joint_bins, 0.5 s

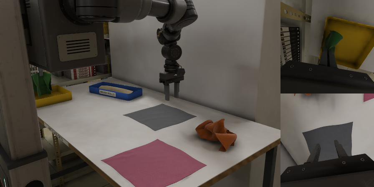R joints 86 -8 -119 60 -64 10 72, 566 -7 122, 0 0 -100, -100 1 0, 47. L joints 83 90 -114 58 -58 8 -118, 247 841 153, 0 15 -99, -2 -99 -15, 4. Torso joints 859. Base. Camera -288 -893 514, 58 76 -29, 79 -61 -4

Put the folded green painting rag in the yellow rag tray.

128 128 128 128 128 128 128 108 117 122 121 121 143 138 134 14 128 128 128 128
